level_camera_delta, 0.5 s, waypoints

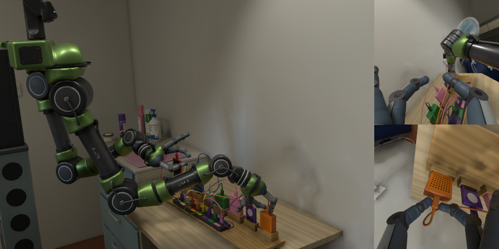R 245 622 1310, 44 86 26, -80 24 55, 56, tips 0 -17 144, 12 102 130, -12 10 141. L -32 457 1417, 95 4 -29, -26 60 -76, 66, tips 0 21 146, 12 -103 128, -12 -22 147. Base. Camera 748, -1 23 97, 100 5 0

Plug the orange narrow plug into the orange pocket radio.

R500502500500500500511t500495501i500502497m500512505 L499500501500500500501t500501500i500500499m500500500 B500500500
